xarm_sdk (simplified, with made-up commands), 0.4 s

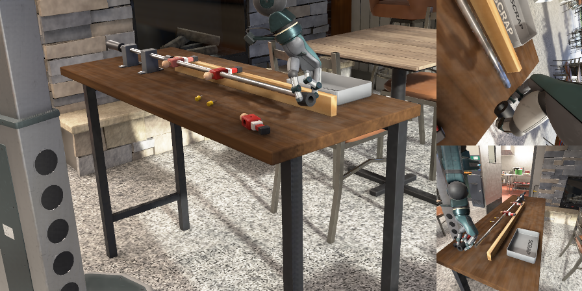R 314 -589 76, -42 -32 -85, 90 -29 -34, 15, tips 15 25 124, 15 66 125, 7 45 63. Base. Camera -785 -1286 442, 70 62 -34, 65 -76 -6
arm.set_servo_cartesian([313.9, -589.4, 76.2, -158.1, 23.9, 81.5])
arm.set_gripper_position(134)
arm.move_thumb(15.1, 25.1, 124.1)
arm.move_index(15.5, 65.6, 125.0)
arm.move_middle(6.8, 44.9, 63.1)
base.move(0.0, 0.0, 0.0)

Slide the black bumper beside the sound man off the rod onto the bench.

arm.set_servo_cartesian([292.0, -506.6, 81.1, -164.4, 25.5, 73.8])
arm.set_gripper_position(5)
arm.move_thumb(16.3, 41.1, 120.0)
arm.move_index(17.5, 51.3, 120.8)
arm.move_middle(6.8, 45.0, 63.1)
base.move(-0.1, 0.0, 0.0)
